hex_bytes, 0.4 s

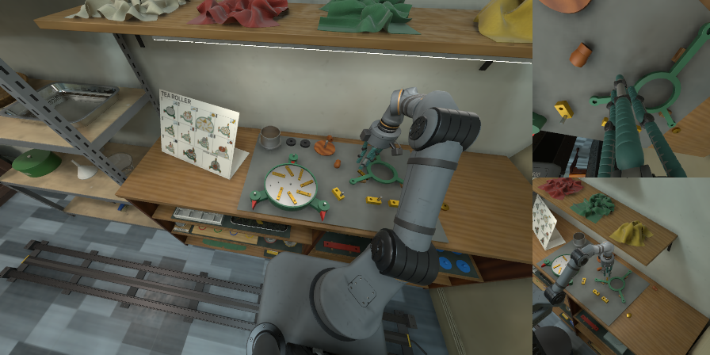R 433 608 523, 0 100 0, 51 1 86, 26. Base. Camera 675, 0 81 59, 100 0 0

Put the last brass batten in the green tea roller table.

7F281887E8008197EACB1800800800
